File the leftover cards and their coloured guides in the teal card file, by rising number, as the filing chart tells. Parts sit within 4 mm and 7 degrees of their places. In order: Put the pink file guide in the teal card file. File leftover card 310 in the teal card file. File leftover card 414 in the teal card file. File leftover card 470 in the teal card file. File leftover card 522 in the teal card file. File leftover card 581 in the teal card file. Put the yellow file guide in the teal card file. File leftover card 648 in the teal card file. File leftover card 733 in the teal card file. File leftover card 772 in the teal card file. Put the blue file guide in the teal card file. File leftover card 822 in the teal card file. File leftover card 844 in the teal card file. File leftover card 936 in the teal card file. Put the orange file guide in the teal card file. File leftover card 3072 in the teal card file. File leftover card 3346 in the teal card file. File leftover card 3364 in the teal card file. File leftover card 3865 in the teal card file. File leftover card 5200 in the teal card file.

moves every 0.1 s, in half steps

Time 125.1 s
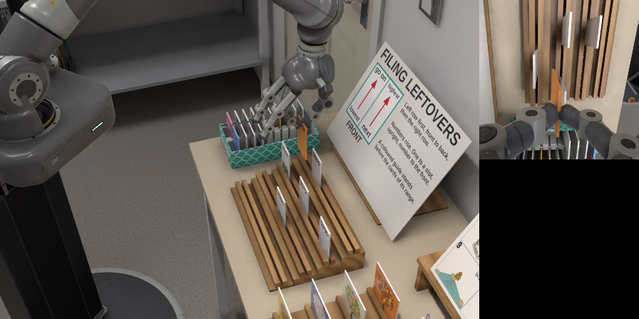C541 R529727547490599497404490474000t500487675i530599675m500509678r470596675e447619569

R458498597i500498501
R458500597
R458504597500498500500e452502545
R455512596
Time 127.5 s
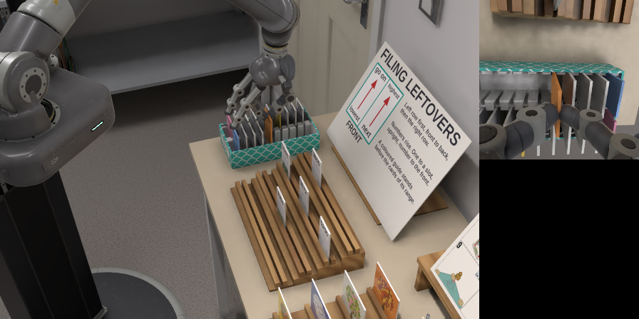C541 R512755587489599497404489474000t500487675i530597676m500509678r470595676e436632590

R503546503
R502538502
R500524500500500502500
R498512500
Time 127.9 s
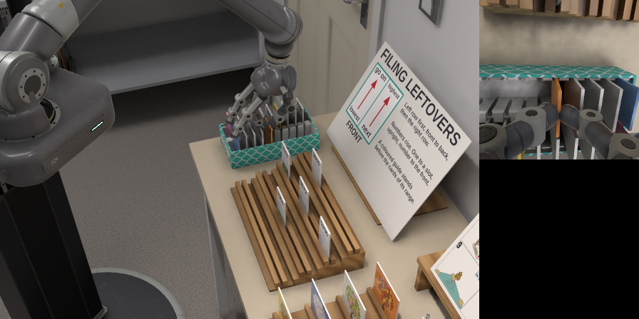C541 R512762587487599496404486474000t500487675i530597676m500509678r470595676e439638591

hold
hold
hold
hold
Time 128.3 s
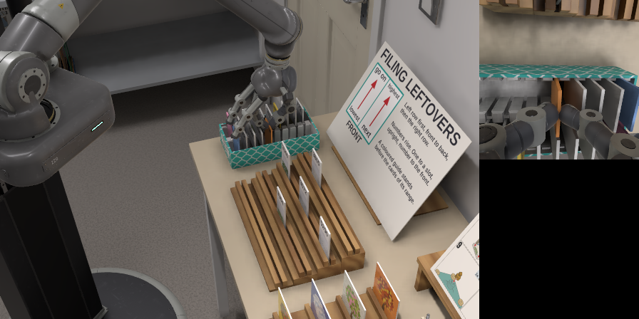C541 R512762587487599497404486474000t500487675i530597676m500509678r470595676e439638591

R502500500t500506497i500499500m500489495
R502498500t500502499m500496499
R502496500t500499500i500501500m500501500
R504490499t500498500i500501500m500502500
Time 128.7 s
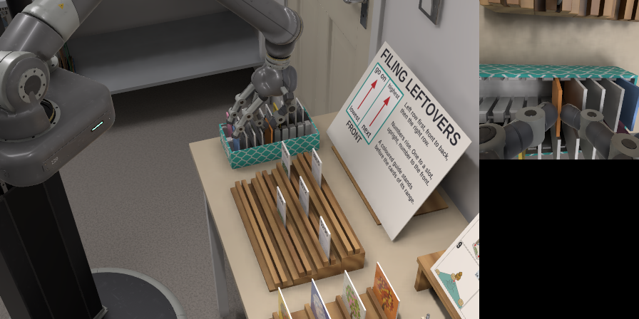C541 R512762587487599497404486474002t500486676i530598676m500511679r470595676e439638591

R504474499t500497500m500503499
R502456491t500495500m500503499
R508446463t500496500i500513492m500505500r500514493
R517444435i500520487r500517491
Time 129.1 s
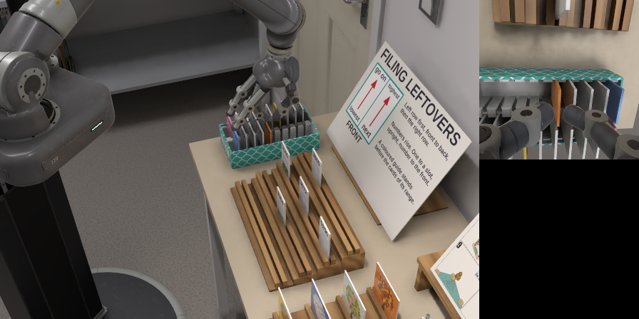C541 R514752582487599497404487474010t500482676i530604672m500515678r470602673e438633589

R524456413500500500500i500520487r500516490
R526470402i500515489r500516489
R527480398i500508493r500513491
R529484398500500498500i500504496r500509493
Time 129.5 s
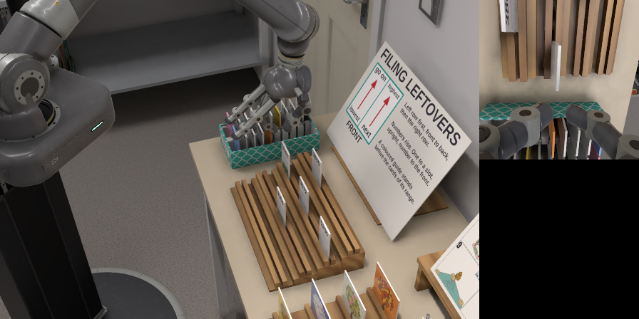C541 R520746560488599497404487474012t500481675i530620661m500517678r470622659e444626580

R529486396i500505496
R527486396500500498500i500503497r500503497
R529488398i500505496
R529492398500500498500i500502498
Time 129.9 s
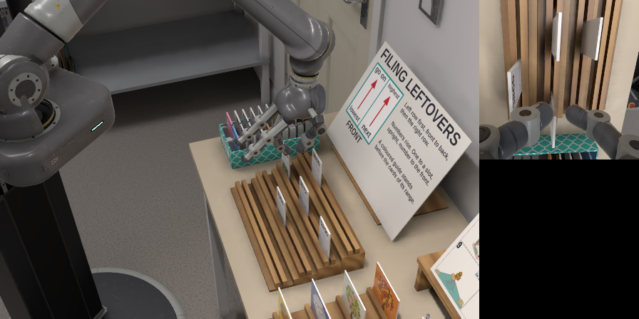C541 R526743537489599497404489474012t500481675i530624658m500517678r470622659e452624569

R526502404r500504496
R523514415
R514532444500500498500e530526479
R507548474
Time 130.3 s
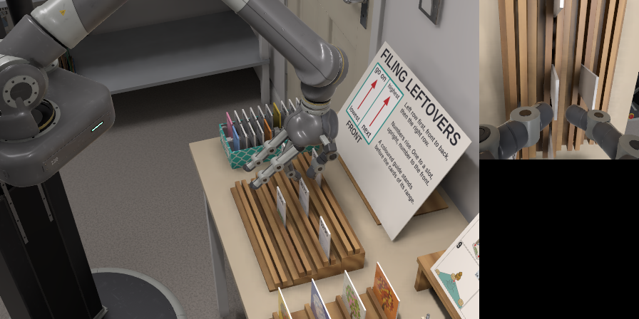C541 R530748521490599497404489473013t500481675i530624657m500517678r470622659e460628561

R501544494
R500528500
R500514500
hold
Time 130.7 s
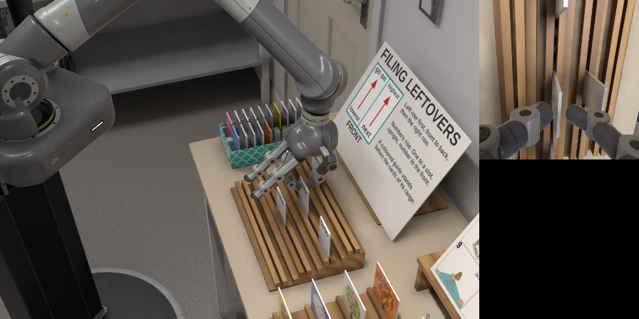C541 R530754521490599497404489474013t500481675i530624657m500517678r470622659e462632561

hold
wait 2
R498500500t500503501m500495500r500503498
R496500501t500504501m500494500
R498500500502498502500t500505500m500494500
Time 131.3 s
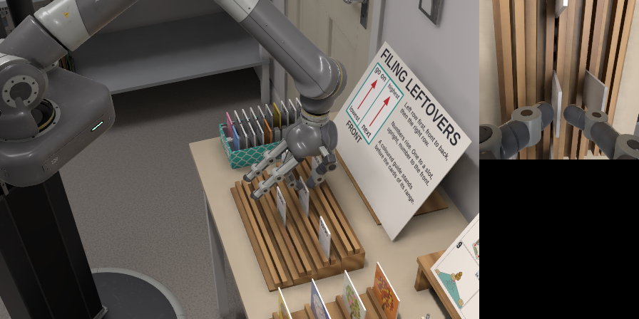C541 R530754521490599497404490474007t500483676i530624657m500514678r470623658e462632561

Rt500506500m500494500
Rt500506500m500495500
R500498500t500502499m500497498
R498488500t500504497i500497503m500491495r500497503
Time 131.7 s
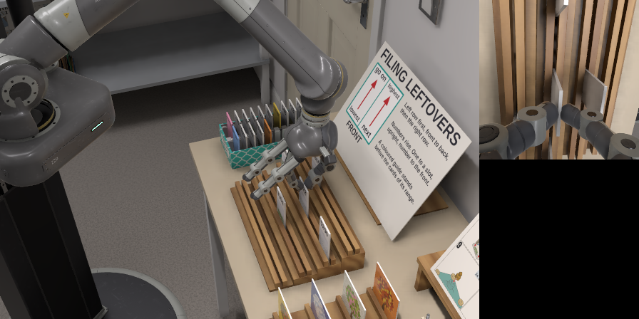C541 R530753521489599498404489473001t500487677i530624657m500511679r470624657e463632560

R500472500t500507496i500493506m500486493r500493506
R500446500t500509496i500493506m500485493r500493506
R497424507i500492506r500492506
R494416528i500492506r500492506
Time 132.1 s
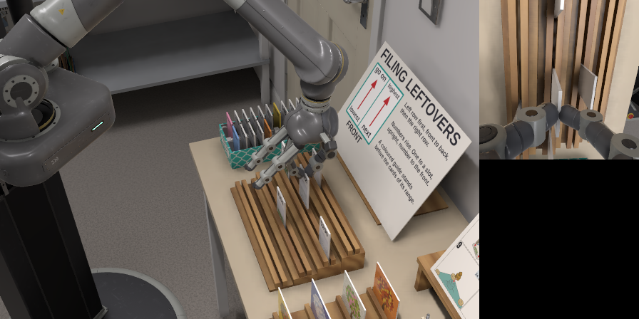C541 R530742522490599498404490473000t500487676i530617663m500509678r470617663e459625560

R489420552i500492506r500492506
R483438573i500492505r500492505
R482456588i500492505r500492505
R480472596i500493504r500492505
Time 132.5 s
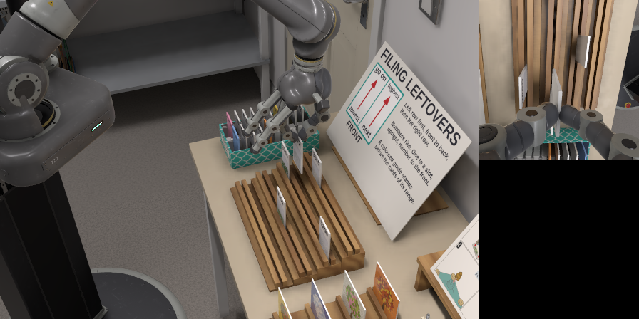C541 R527728537490599498404490473000t500487675i530607670m500509678r470607670e448617566

R479482601i500492504r500492505
R479488601
R479494601500500500500i500494503
R479500601i500494503r500499500
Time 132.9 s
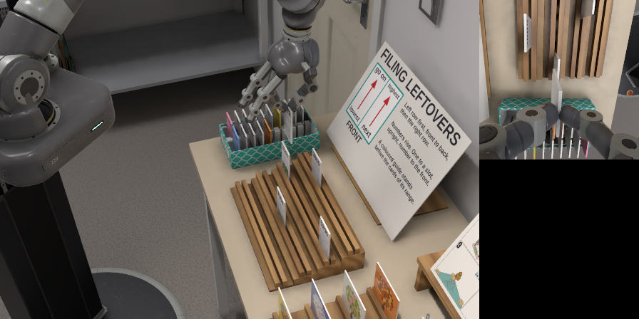C541 R522725560490599498404490473000t500487675i530599674m500509678r470600675e440616575

R479506603
R480516598500500500500i500497501r500499500
R481528592r500497501
R485540571
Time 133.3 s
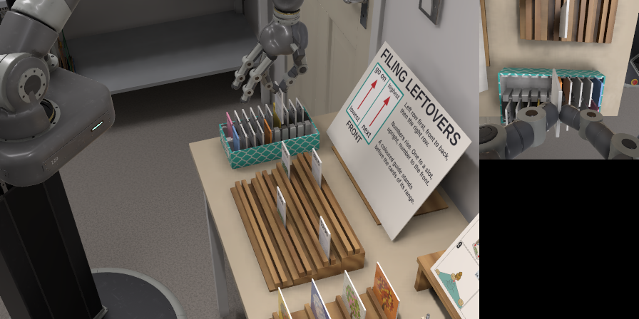C541 R518729582490599497404490473000t500487675i530594676m500509678r470598675e434620583

R492546547r500497501
R497538523
R498526509
R498512500
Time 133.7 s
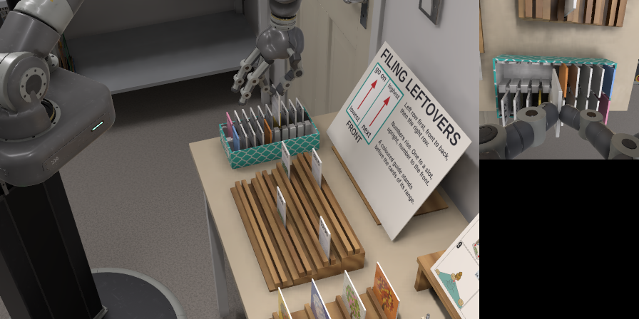C541 R517737589490599497404489473000t500487675i530594676m500509678r470595676e434626587

hold
hold
hold
R500514500
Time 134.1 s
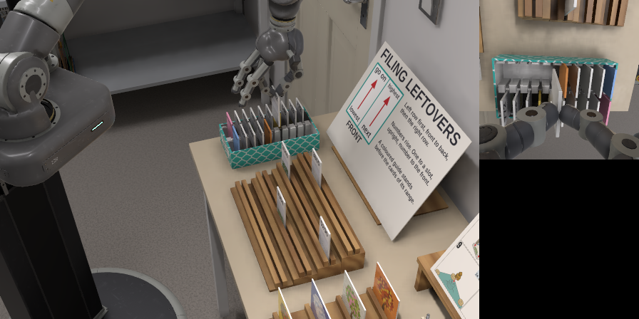C541 R517737589490599497404490473000t500487675i530594676m500509678r470595676e434626587

R500528502
R498542502e506526511
R498548502502500500500e507528513
R498540500
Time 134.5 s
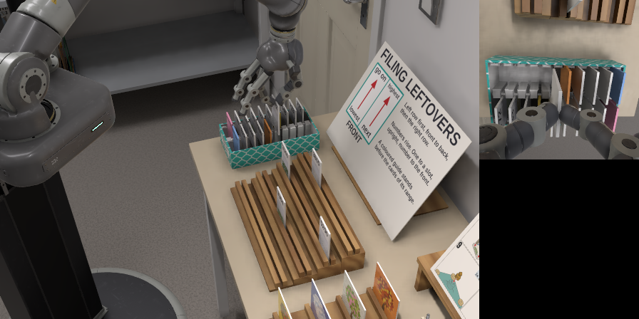C541 R516746589490599498404490473000t500487675i530594676m500509678r470595676e436631589

R500526498
R501518494
R502514491
R503516495
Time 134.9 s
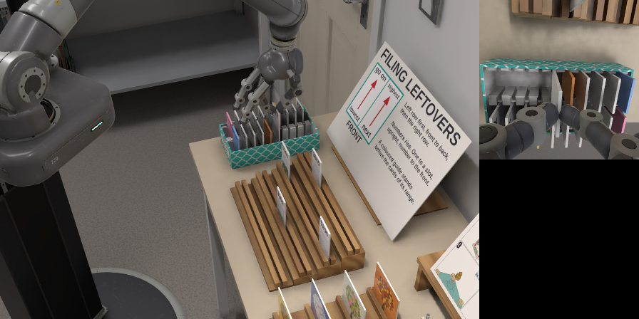C541 R517751588490599498404490473000t500487675i530594676m500509678r470595676e438633589

R500524500
R501538504498500502500
R503544503
R502538502
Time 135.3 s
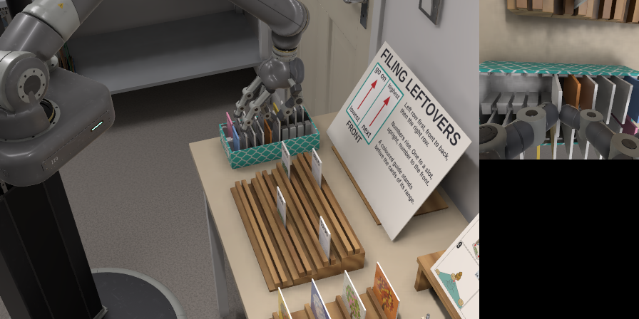C541 R517759589489599497404488473000t500487675i530594676m500509678r470595676e440639590

R500526500500500500500
hold
R500502500
R500500500
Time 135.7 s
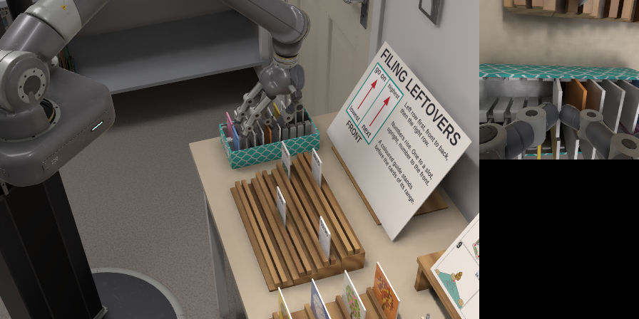C541 R517762589488599497404488473000t500487675i530594676m500509678r470595676e441641591

hold
Rt500507497m500490496
Rt500502499m500496499
R502498500t500499500m500501500
R502496502t500498500m500502500
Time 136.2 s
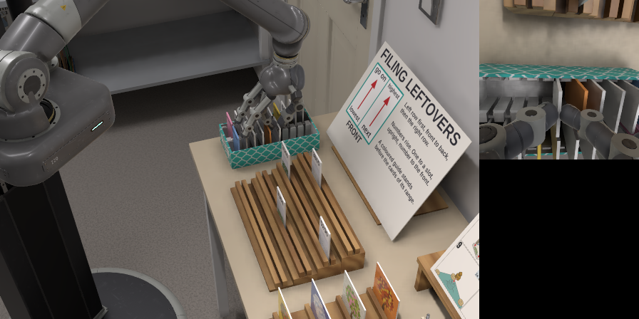C541 R517762589488599497404488473001t500487676i530594676m500511678r470595676e442641591

R502490502t500497500m500503500
R502476500t500495500m500503499
R501462494i500514493m500504499r500514493
R502450471i500520489r500520489
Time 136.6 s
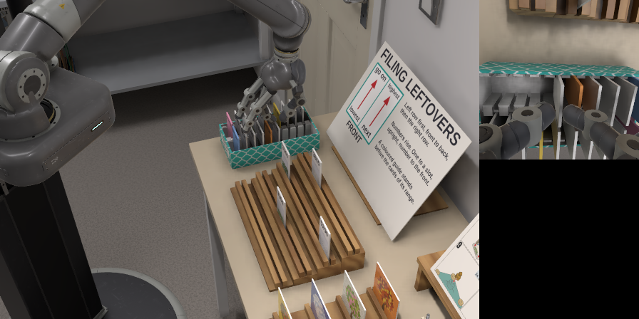C541 R518757588489599497404488473009t500483676i530597675m500515678r470598675e441638590

R505442448i500522486r500522486
R507446429t500499500i500516489r500515489
R509456418i500511491r500511492
R509466410i500506495
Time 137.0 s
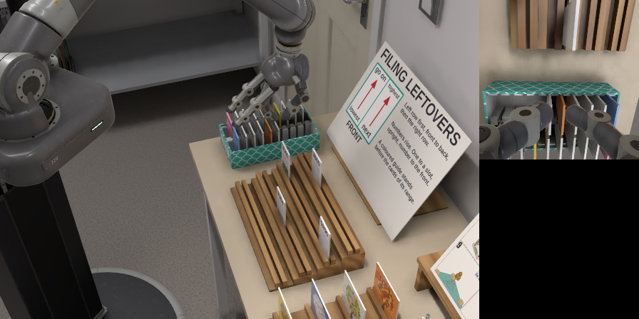C541 R519746574489599498404489473012t500481676i530622659m500517678r470621660e441628584

R509476410500500500500i500502498r500504497
R509494416500502498500
R507516429i500505496r500501499
R505538456
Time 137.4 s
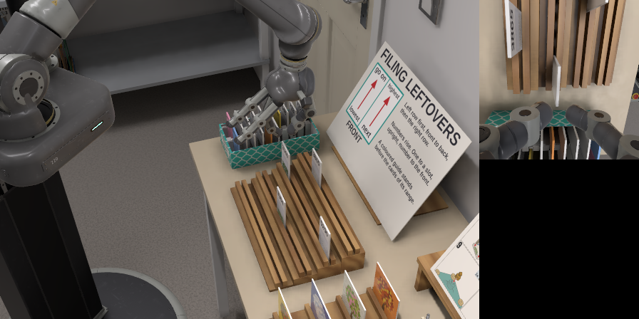C541 R521745556490599498404490474013t500481676i530622660m500517678r470625657e446625577

R504550481i500503497
R501540494r500503498
R500524498
Rr500502498
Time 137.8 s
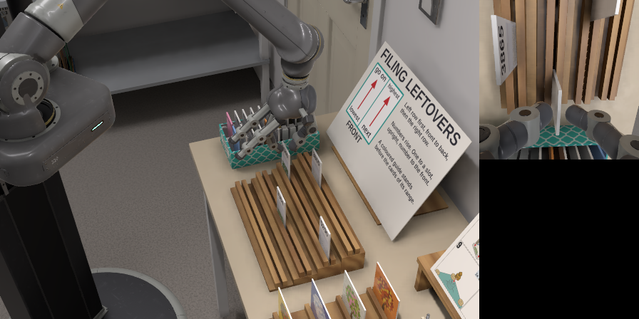C541 R521753553489599497404489474013t500481676i530625657m500517678r470624658e449630577

R500502500
hold
hold
R498502502t500505500m500496500
R498502502500498500500
